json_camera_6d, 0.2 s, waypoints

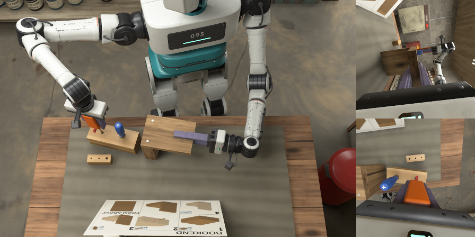R -294 18 1337, 3 39 92, -96 -24 13, 42. L -2 61 1323, -98 -15 10, -4 -40 -92, 20. Base. Camera 1401, -3 -40 -92
{"right": {"position": [-0.294, 0.018, 1.337], "rotation": [-0.267, 0.889, -0.372, -0.963, -0.235, 0.130], "gripper": 0.042}, "left": {"position": [-0.002, 0.061, 1.323], "rotation": [-0.181, 0.906, -0.384, -0.036, -0.396, -0.918], "gripper": 0.020}, "base": [0.000, 0.000, 0.000]}

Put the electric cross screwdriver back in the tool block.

{"right": {"position": [-0.294, 0.026, 1.359], "rotation": [-0.266, 0.889, -0.373, -0.963, -0.234, 0.130], "gripper": 0.032}, "left": {"position": [-0.002, 0.061, 1.323], "rotation": [-0.180, 0.904, -0.387, -0.029, -0.398, -0.917], "gripper": 0.000}, "base": [0.000, 0.000, 0.000]}
